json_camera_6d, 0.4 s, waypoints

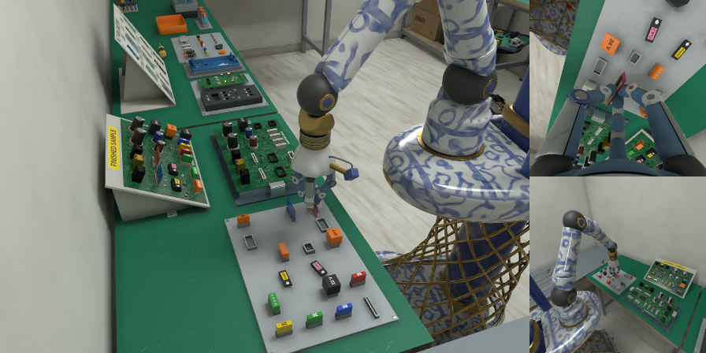R 102 51 884, 3 79 61, -96 20 -21, 0, tips 0 -10 146, 6 4 146, -6 4 146. Base. Camera 697, -2 -79 -62
{"arm": {"position": [0.102, 0.051, 0.884], "rotation": [0.290, 0.579, -0.762, -0.957, 0.198, -0.213], "gripper": 0.000, "thumb": [0.000, -0.010, 0.146], "index": [0.006, 0.004, 0.146], "middle": [-0.006, 0.004, 0.146]}, "base": [0.000, 0.000, 0.000]}

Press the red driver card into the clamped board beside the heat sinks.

{"arm": {"position": [0.055, -0.005, 0.958], "rotation": [0.290, 0.583, -0.759, -0.957, 0.201, -0.211], "gripper": 0.000, "thumb": [0.000, -0.001, 0.142], "index": [-0.004, -0.004, 0.140], "middle": [0.003, -0.004, 0.140]}, "base": [0.000, 0.000, 0.000]}
